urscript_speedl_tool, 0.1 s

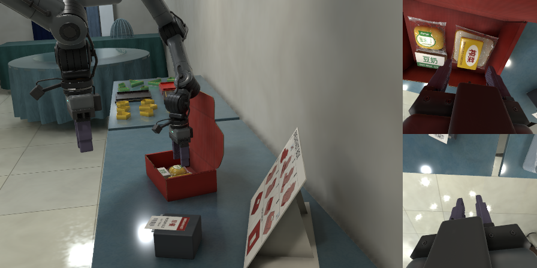R -285 333 1020, 0 100 0, 38 0 -92, 26. L -99 583 1566, 0 100 0, 37 0 -93, 73. Base. Camera 1479, -1 30 95, 100 4 0

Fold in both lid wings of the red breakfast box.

speedl(in_tool([0.000, 0.000, 0.000, 0.00, 0.00, 0.00]), a=5) # right
rq_move(184) # right
speedl(in_tool([0.000, 0.000, 0.000, 0.00, 0.00, 0.00]), a=5) # left
rq_move(56) # left
set_base([-0.003, -0.002, 0.03])
